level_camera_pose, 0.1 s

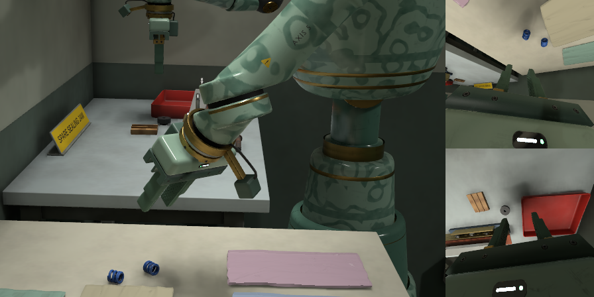R -149 270 1679, -1 100 1, -9 -1 100, 48. L -81 329 902, -49 78 40, -70 -7 -71, 32. Base. Camera 1202, 1 27 96, 100 -3 0
R463568670499600501491499600048 L480582476451578540430493429032 B500500500

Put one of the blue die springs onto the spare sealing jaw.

R461569671499600501481499598048 L479589474448574542433496426032
